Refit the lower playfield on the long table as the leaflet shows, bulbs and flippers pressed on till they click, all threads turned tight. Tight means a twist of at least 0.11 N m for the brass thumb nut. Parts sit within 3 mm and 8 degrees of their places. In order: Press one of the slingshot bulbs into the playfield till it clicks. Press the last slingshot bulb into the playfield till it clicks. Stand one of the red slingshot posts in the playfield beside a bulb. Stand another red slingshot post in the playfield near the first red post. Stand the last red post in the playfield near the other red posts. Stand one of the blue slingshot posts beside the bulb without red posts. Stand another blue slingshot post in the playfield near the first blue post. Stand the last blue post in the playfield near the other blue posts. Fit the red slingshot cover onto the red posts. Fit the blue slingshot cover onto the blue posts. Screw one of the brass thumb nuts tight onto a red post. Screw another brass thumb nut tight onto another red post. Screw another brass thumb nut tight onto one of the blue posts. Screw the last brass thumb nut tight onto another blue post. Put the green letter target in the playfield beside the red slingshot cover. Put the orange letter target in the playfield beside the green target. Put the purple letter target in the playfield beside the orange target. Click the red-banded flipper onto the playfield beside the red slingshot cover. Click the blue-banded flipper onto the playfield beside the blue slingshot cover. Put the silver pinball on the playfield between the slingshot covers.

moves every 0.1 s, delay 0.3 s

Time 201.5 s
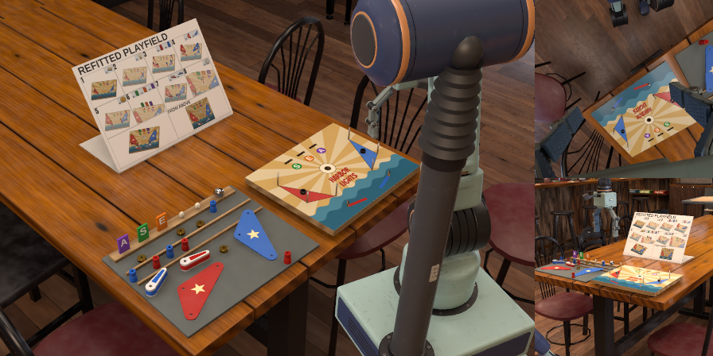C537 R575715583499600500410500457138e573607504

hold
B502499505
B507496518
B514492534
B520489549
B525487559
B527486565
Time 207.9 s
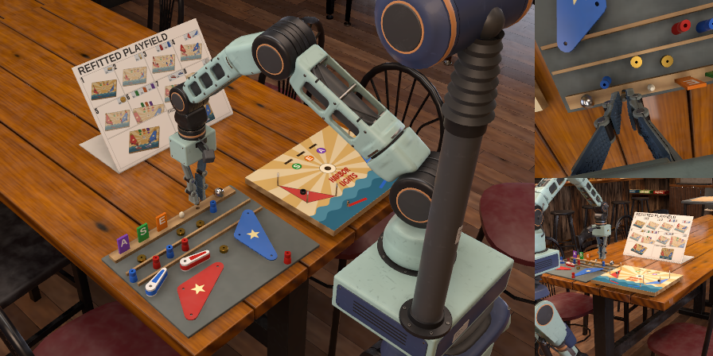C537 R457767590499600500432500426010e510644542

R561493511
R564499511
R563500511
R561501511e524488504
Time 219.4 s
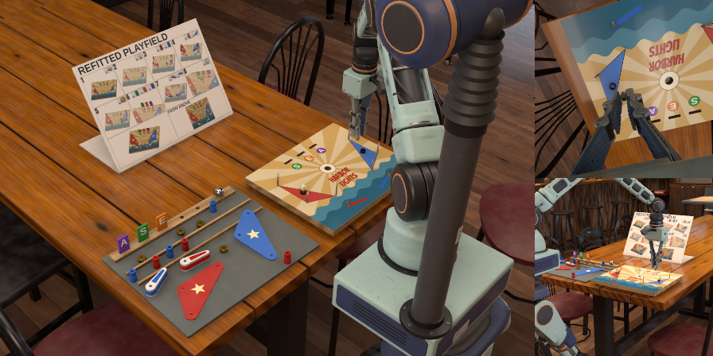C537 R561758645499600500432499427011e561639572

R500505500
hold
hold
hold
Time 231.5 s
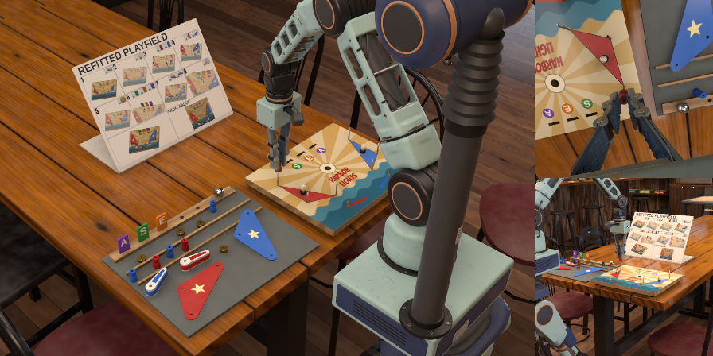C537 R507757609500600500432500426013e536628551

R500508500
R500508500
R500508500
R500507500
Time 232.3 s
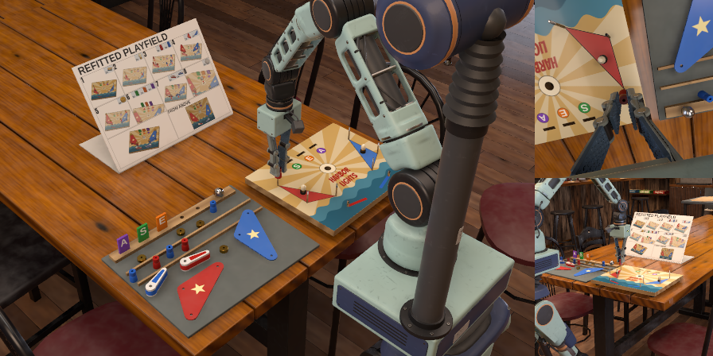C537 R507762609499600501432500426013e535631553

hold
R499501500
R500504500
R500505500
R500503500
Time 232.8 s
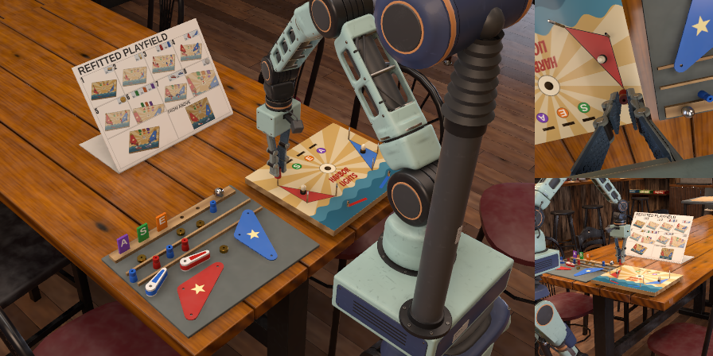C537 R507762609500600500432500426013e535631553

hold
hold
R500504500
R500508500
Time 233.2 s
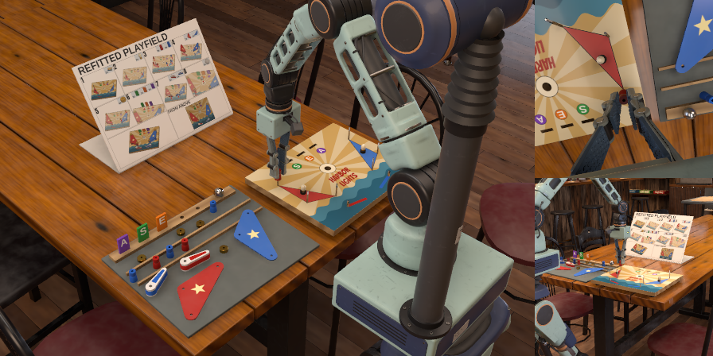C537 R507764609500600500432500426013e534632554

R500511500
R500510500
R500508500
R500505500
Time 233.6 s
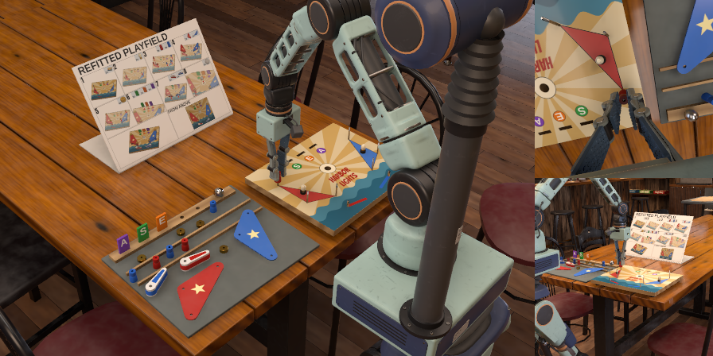C537 R507766609500600500432500426013e534632554

hold
R500500500500500500517
R500500500
hold
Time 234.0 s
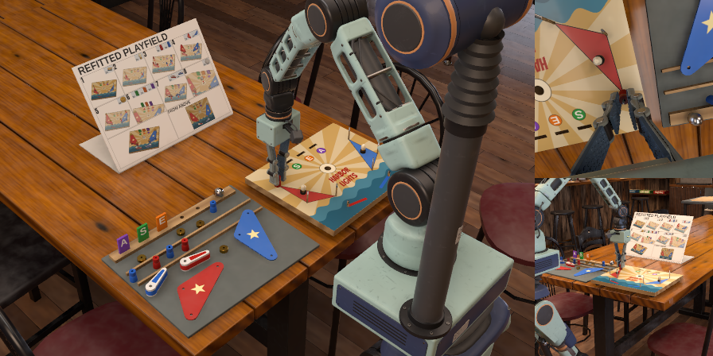C537 R507769609500600500432500426013e533634556

hold
hold
hold
R500493500
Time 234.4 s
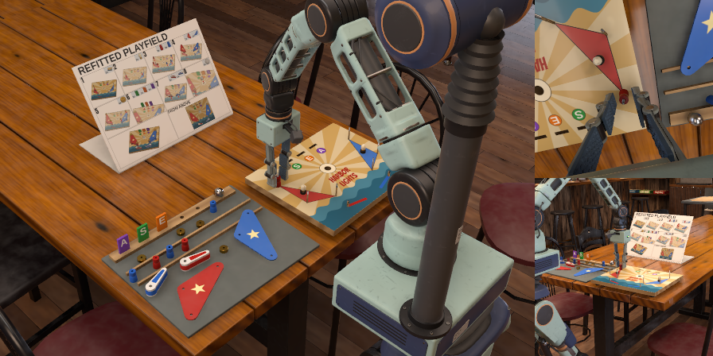C537 R507769609500600500432500426030e533634556

R500485500
R499478498
R495476495500499500500
R484480486500496500500
R473487474499492500500
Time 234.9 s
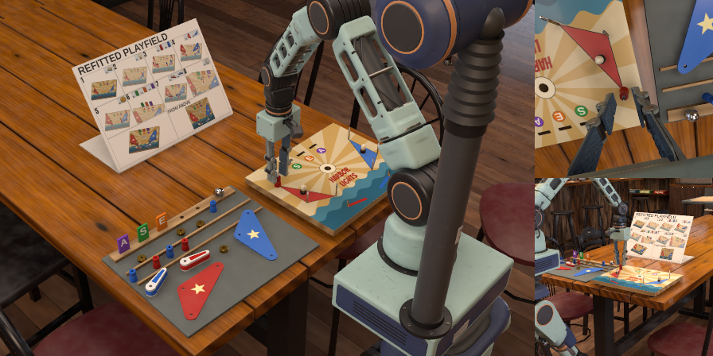C537 R507765609500600500432500426030e534633555

R463493464500490500500
R458497458500488500500
R455499456500488499500
R454500456500488500500
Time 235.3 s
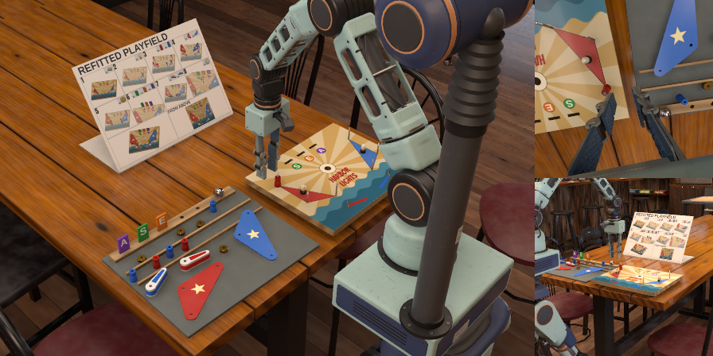C537 R498757601499600500439499421030e534627548

R455500456500488500500
R456500457499488500500
R456503458499488500500
R459506461500488500500e479509483
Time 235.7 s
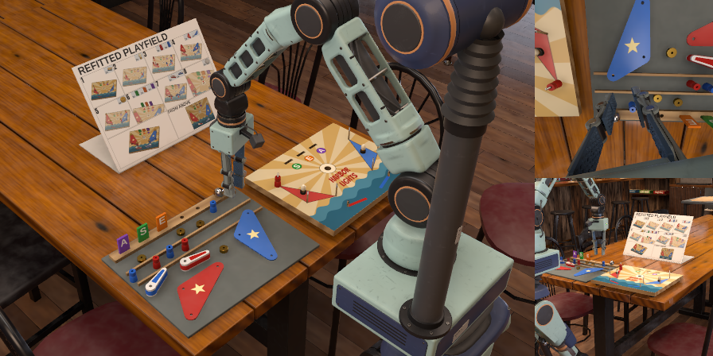C537 R478757581500600501454500411030e526626539

R465511466500490501500e479511485
R473516473500493501500e482513491
R481519483500495501500
R489520490
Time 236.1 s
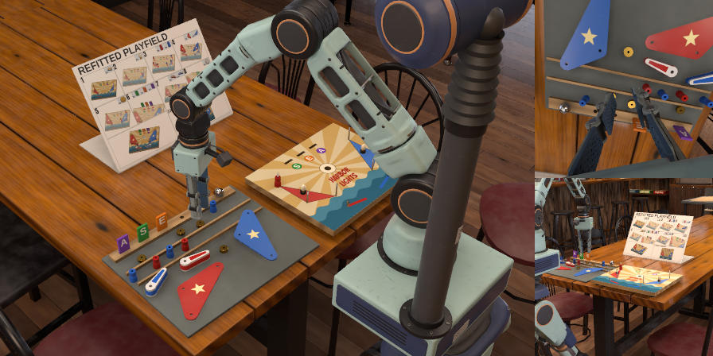C537 R460758563500600500471500404030e518629531

R496517495499499500500
R499510499
R500504501500500501500
hold
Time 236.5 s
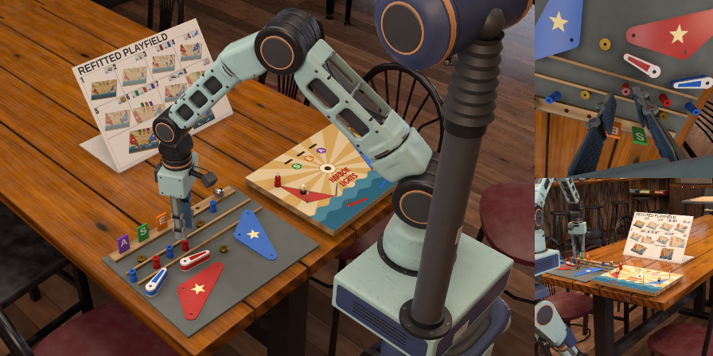C537 R453767555500600500477500403030e510635528

hold
hold
R502504498
R503508497
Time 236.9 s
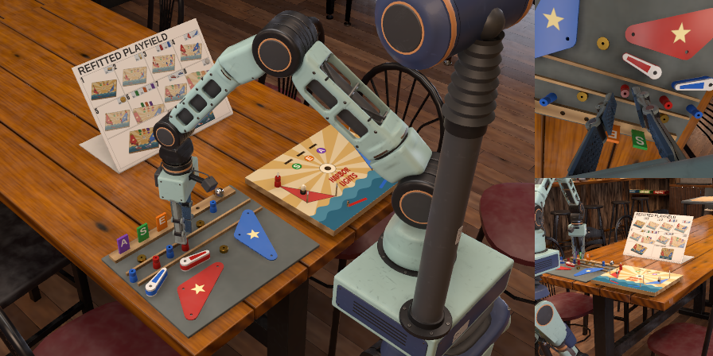C537 R453769556499600500477500403030e509637529

R502511497
R501513498
R500510499
R500506500
hold
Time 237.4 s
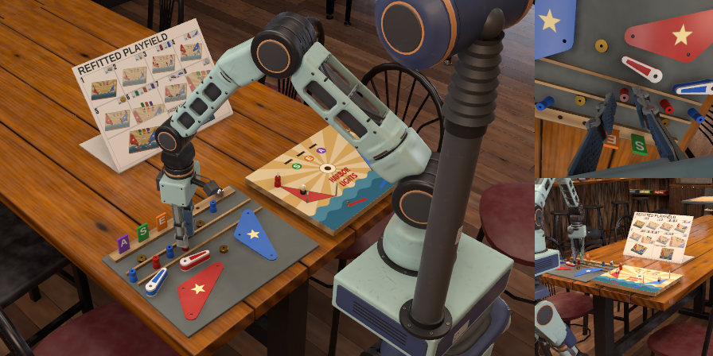C537 R454772555499600500477500403030e509637529

hold
hold
R500500500500499500470
hold
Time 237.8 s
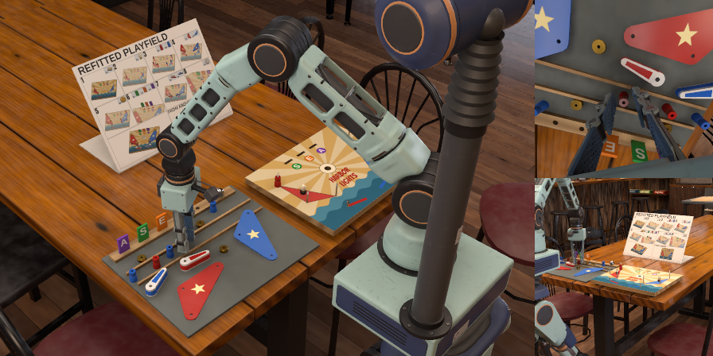C537 R454775554499600500477500403030e507639530

hold
hold
hold
hold
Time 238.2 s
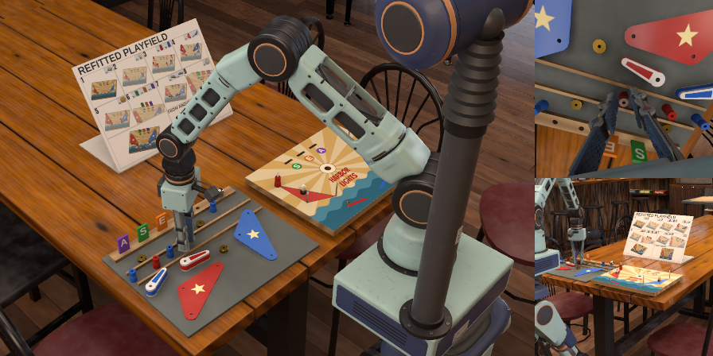C537 R454775554499600500478500402018e507639530

hold
hold
hold
hold
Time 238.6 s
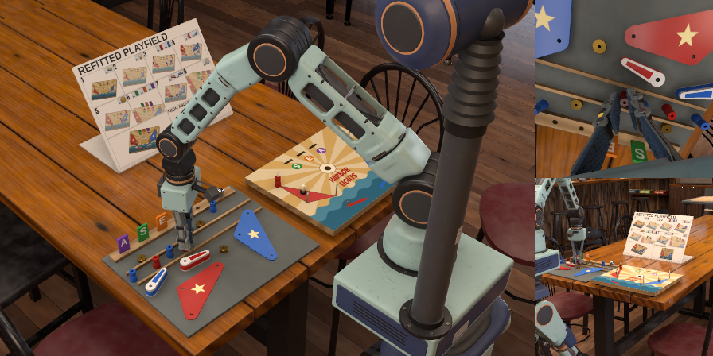C537 R454775554499600500478500402013e507639530

R500493500
R500483500
R502469501
R506459503500501500500
R519460510500502499500
R534467517500503499500
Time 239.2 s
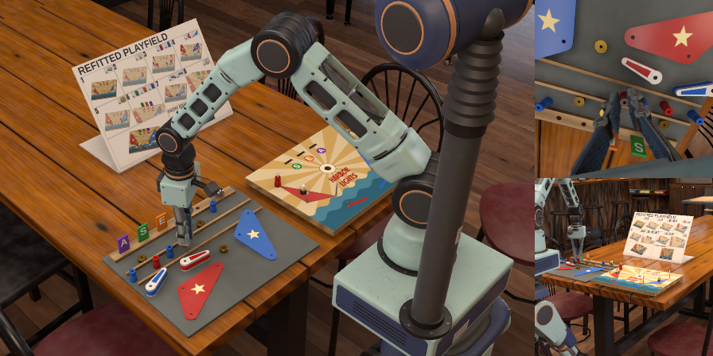C537 R454770554499600500478500402013e509637529

R546480524499504500500
R553491528499505500500
R556498529500505499500
R557500529500505499500
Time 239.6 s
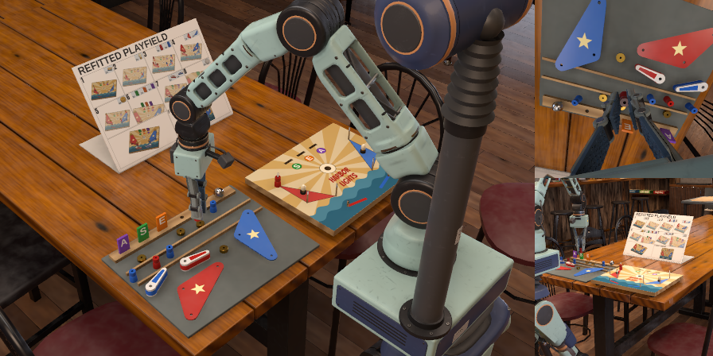C537 R464754560499600500475500403013e520626527

R557500528500504499500
R556500528500504499500
R553501527500505499500
R551501526500505499500
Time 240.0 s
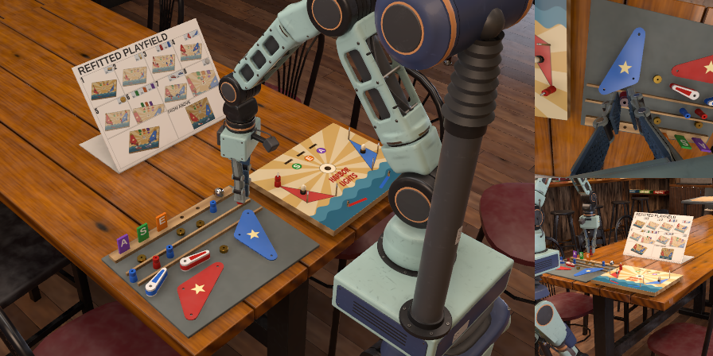C537 R489752573499600500467499405013e533619532

R545502523500504499500
R538504520500503500500
R530506515500502500500
R523506511500502499500
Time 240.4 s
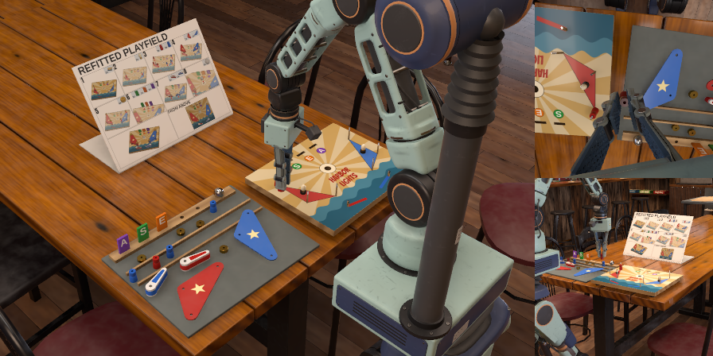C537 R512753585499600500461499408013e543616537

R513506507
R505506504
R502504501501500500500
hold
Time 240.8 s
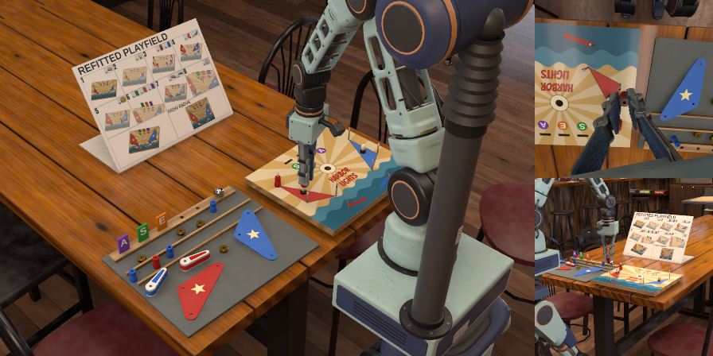C537 R524755592499600499458499409013e548617541

R500500500
hold
hold
R501501500
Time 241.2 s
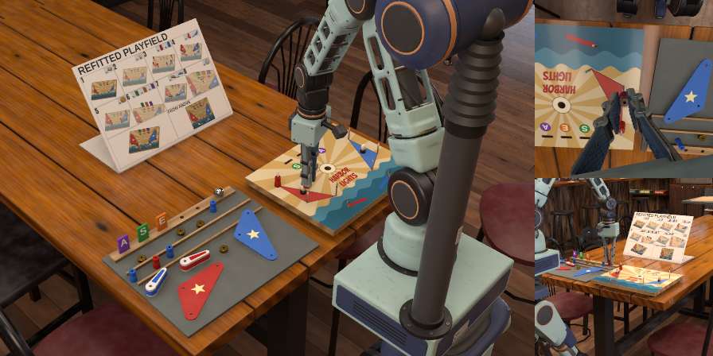C537 R525757592499600500458500409013e548618543

R503503500
R503505500
R501506500
R500507500
R500508500
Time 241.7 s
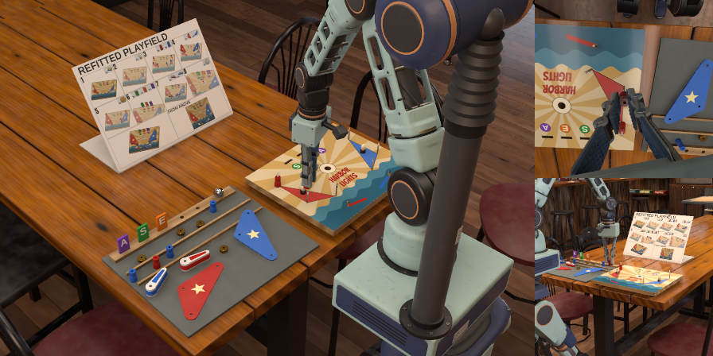C537 R526757592500600500458500409013e548618543

R500506500
R500503499
hold
R500501500
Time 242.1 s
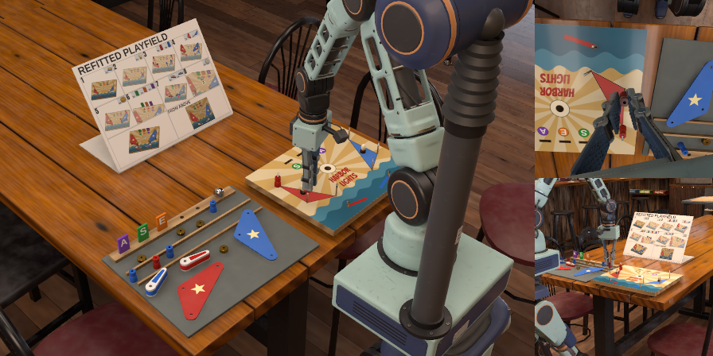C537 R526760592500600500458500409013e547619545

hold
hold
R499502500
R499504500
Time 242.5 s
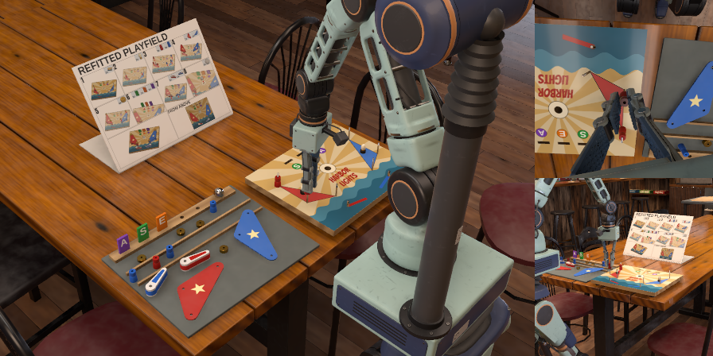C537 R526761592500600500458500409013e547620545

R500506500
R500506500
R500504500
hold
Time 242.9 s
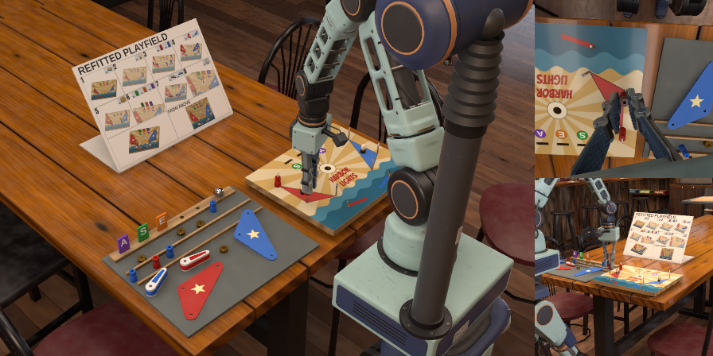C537 R526762592500600500458500409013e547620546

hold
R500504500
R500509500
R500511500
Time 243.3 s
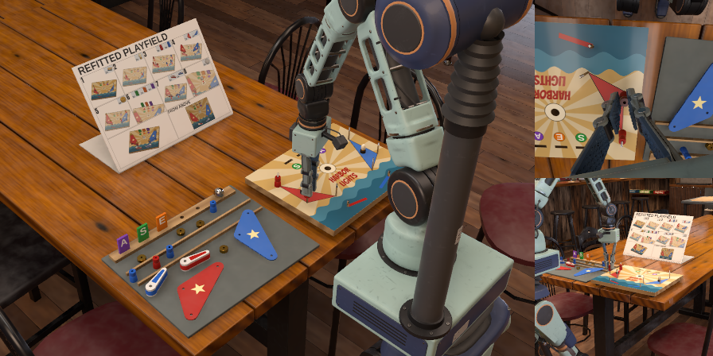C537 R526764592500600500458500409013e546621547

R500510500
R500507500
R500505500
hold
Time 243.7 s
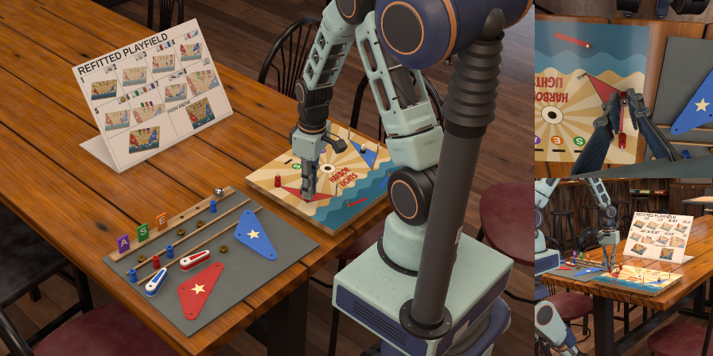C537 R526767592500600500458500409013e545623549

R500500500500500500516
hold
hold
hold
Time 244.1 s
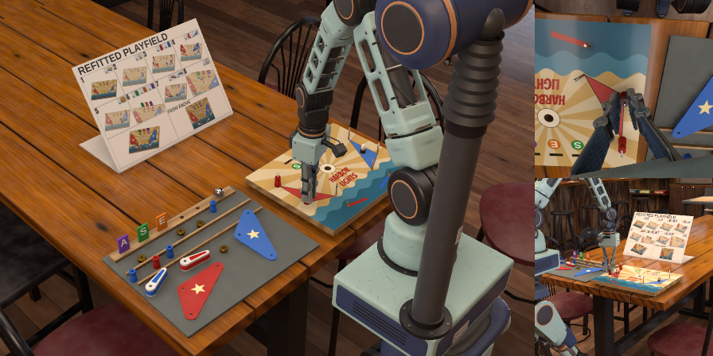C537 R526769592499600500458500409013e545624551

hold
hold
R500493500
R500486500
R499479499
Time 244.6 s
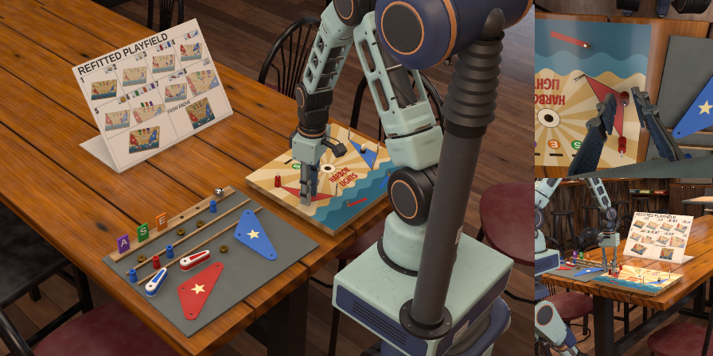C537 R526769592500600500458500409030e544624551

R495476497500501500500
R482480490500502500500
R468487482500503500500
R456493475500504500500
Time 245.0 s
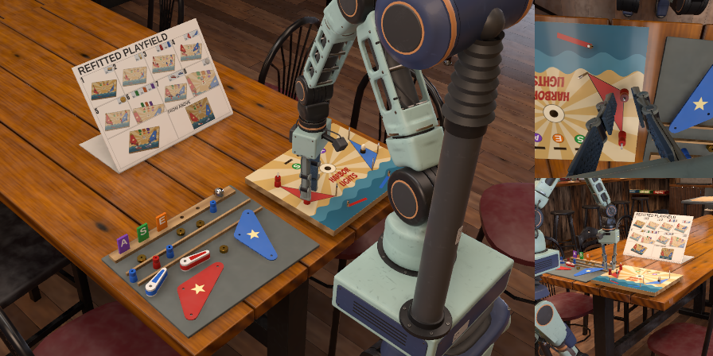C537 R526764592499600500458500409030e546621547

R449497471500505500500
R446499469499506500500e471504481
R446500469499506500500e471505482
R446500470500505500500
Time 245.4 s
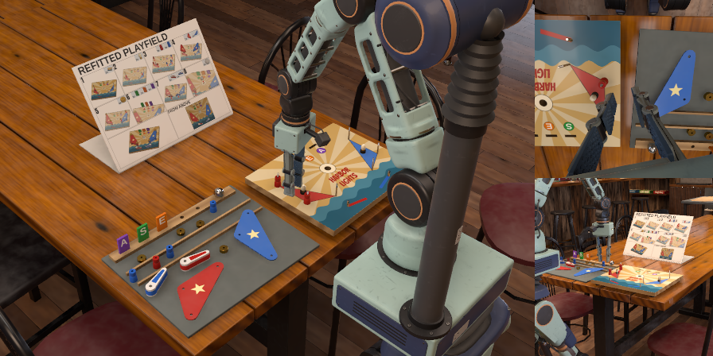C537 R513757585499600501454500411030e542618539

R446500469500505501500
R446500469500506501500
R446500469500506501500
R446500469500505501500
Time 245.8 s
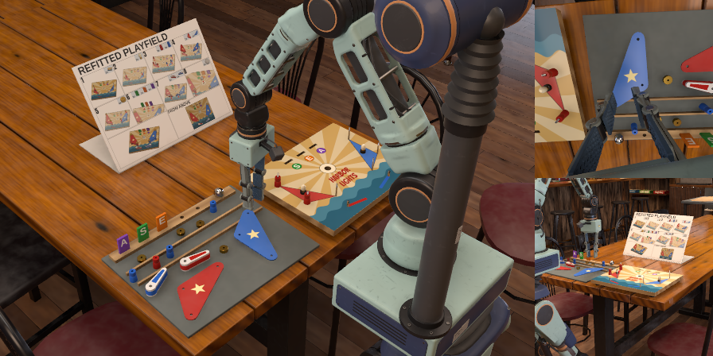C537 R489757571500600500446500416030e530620530

R447500470500505500500
R448503470500505500500
R451506472500505501500
R459511477500504501500
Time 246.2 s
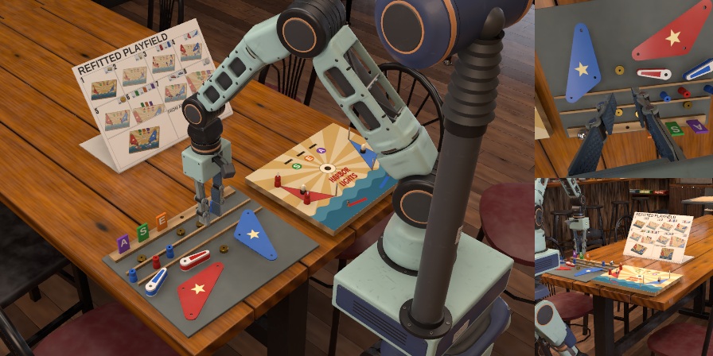C537 R466757556500600500439500420030e519625523

R467516482500503501500
R478520488500502501500
R488521493
R495516498500501501500
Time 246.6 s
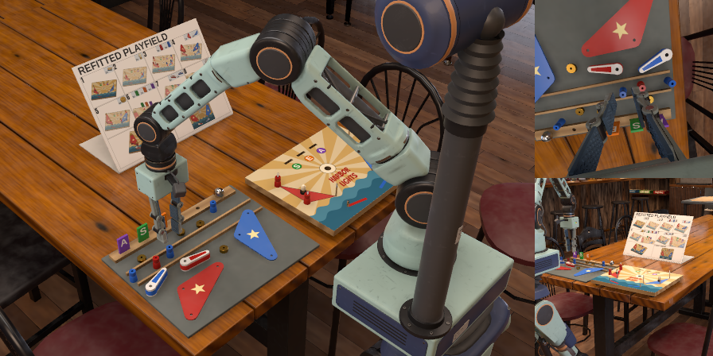C537 R445759544501600500434501425030e507634516

R499510500
hold
hold
hold
